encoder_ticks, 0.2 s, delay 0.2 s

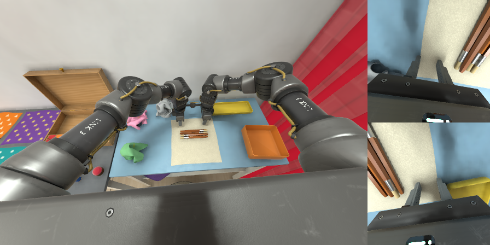R joints 80 16 -115 73 -61 -1 60, 564 -176 15, 0 0 -100, 100 -3 0, 40. L joints 78 -16 -122 42 -62 12 63, 568 -20 16, 0 1 -100, -100 3 0, 40. Torso joints 765. Base. Head -5 57. Camera 120 -6 688, 54 -5 -84, -9 -100 0
2961,2226,738,2873,1356,2035,2734,40,2936,1868,660,2527,1342,2188,2763,40,765,0,0,2048,1992,2697

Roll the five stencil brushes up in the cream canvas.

2957,2223,737,2866,1359,2035,2730,40,2932,1865,656,2518,1344,2190,2760,40,765,0,0,2048,1994,2697
